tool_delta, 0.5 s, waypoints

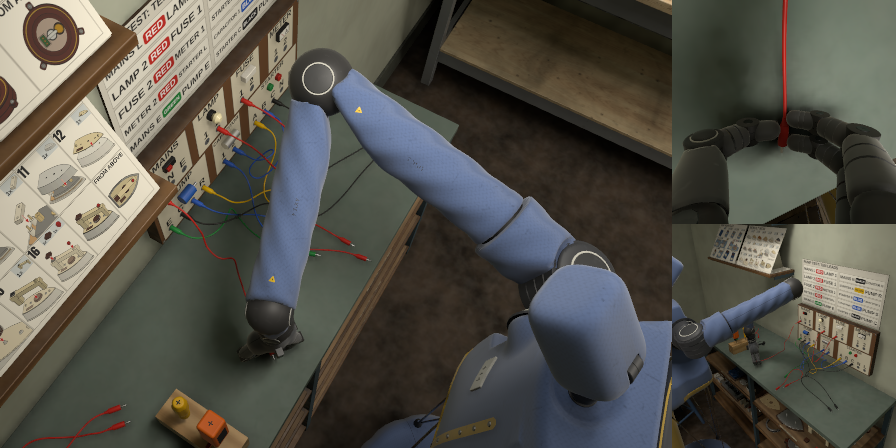R -49 1486 480, -7 99 14, 90 0 44, 7, tips 0 -16 159, 15 12 161, -15 15 158. Base. Camera 1489, 6 87 48, 100 -7 0

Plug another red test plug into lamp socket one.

R500500502500499500493t500508496i500491495m500496499 B500500500
